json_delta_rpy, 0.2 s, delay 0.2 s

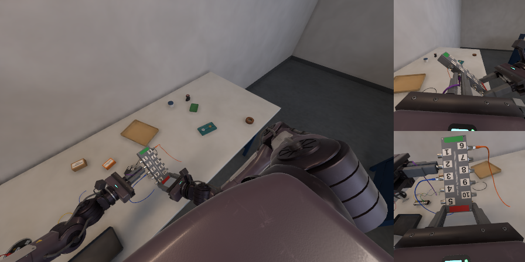R 400 -83 175, 81 36 -45, 30 -93 -21, 60. L 469 -16 252, 29 -94 -20, -96 -28 -7, 7. Camera 117 -46 846, 50 -38 -78, -60 -80 0

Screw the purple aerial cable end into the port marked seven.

{"right": {"grip": 0.45}, "left": {"position": {"x": 0.3, "y": -0.1, "z": 0.5}, "rotation": {"roll": -6.8, "pitch": 24.5, "yaw": 3.9}, "grip": 0.00}}
